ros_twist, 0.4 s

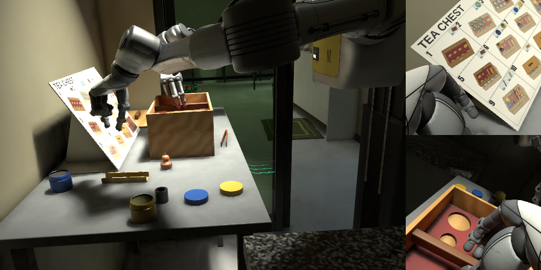R 559 -132 142, -19 7 -98, -1 100 7, 20, tips 16 32 135, 26 68 136, 7 68 135, -11 45 64. L 726 141 154, 8 -5 -100, -87 48 -9, 12, tips 15 -30 134, 17 -71 136, 7 -47 80, -11 -44 71. Base. Camera 489 986 372, 0 -95 -30, -100 1 -5

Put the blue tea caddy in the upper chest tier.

right_twist: {linear: {x: 0.046, y: -0.028, z: 0.083}, angular: {x: 0.00, y: -0.05, z: -0.11}}
right_gripper: {position: 0.019}
right_thumb: {thumb_x: 0.000, thumb_y: 0.000, thumb_z: 0.000}
right_index: {index_x: 0.000, index_y: -0.003, index_z: 0.000}
right_middle: {middle_x: 0.000, middle_y: 0.000, middle_z: 0.000}
right_ring: {ring_x: 0.000, ring_y: -0.001, ring_z: 0.008}
left_twist: {linear: {x: 0.130, y: 0.053, z: -0.032}, angular: {x: -0.17, y: 0.02, z: 0.38}}
left_gripper: {position: 0.035}
left_thumb: {thumb_x: -0.006, thumb_y: 0.034, thumb_z: 0.000}
left_index: {index_x: -0.001, index_y: -0.034, index_z: 0.000}
left_middle: {middle_x: 0.000, middle_y: 0.000, middle_z: 0.000}
left_ring: {ring_x: 0.000, ring_y: 0.000, ring_z: 0.000}
cmd_vel: {linear: {x: 0.000, y: 0.000}, angular: {z: 0.000}}
